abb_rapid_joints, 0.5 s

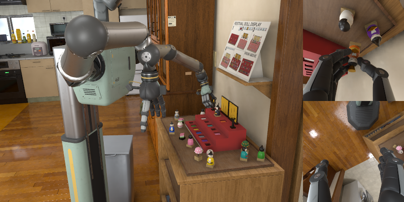R joints 121 48 -95 144 -84 27 97, 337 -185 369, 0 0 -100, 0 100 0, 126, tips 0 -75 145, 23 74 147, 0 74 147, -23 74 147. L joints 72 78 -120 38 -28 54 -41, 413 775 116, 40 -23 -89, 52 86 1, 16, tips 0 17 145, 23 -14 146, 0 -17 147, -23 -10 146. Torso joints 781. Base. Camera 674 -1021 727, -35 88 -30, 93 36 -4
T_ROB_R: MoveAbsJ [121.1,48.0,-94.8,144.4,-83.6,27.0,97.0], vmax, fine, tool0;
T_ROB_R: g_MoveTo 126.1;
T_ROB_R: Set_thumb [0.0,-75.3,145.1];
T_ROB_R: Set_index [23.0,73.6,146.7];
T_ROB_R: Set_middle [0.0,73.6,146.7];
T_ROB_R: Set_ring [-23.0,73.6,146.7];
T_ROB_L: MoveAbsJ [71.6,77.7,-120.0,37.9,-27.5,53.5,-41.0], vmax, fine, tool0;
T_ROB_L: g_MoveTo 16.5;
T_ROB_L: Set_thumb [0.0,16.8,144.7];
T_ROB_L: Set_index [23.0,-13.7,145.6];
T_ROB_L: Set_middle [0.0,-17.4,147.2];
T_ROB_L: Set_ring [-23.0,-9.6,145.8];
Set_torso [781.5];
Set_base [0.0,0.0,0.0];

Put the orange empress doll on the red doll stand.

T_ROB_R: MoveAbsJ [121.2,48.1,-94.7,144.1,-83.8,27.2,96.6], vmax, fine, tool0;
T_ROB_L: MoveAbsJ [93.5,105.5,-108.4,74.3,-56.6,24.5,-46.1], vmax, fine, tool0;
T_ROB_L: g_MoveTo 1.7;
T_ROB_L: Set_thumb [0.0,12.3,142.4];
T_ROB_L: Set_middle [0.0,-11.0,145.0];
T_ROB_L: Set_ring [-23.0,-10.0,145.7];
Set_torso [779.7];
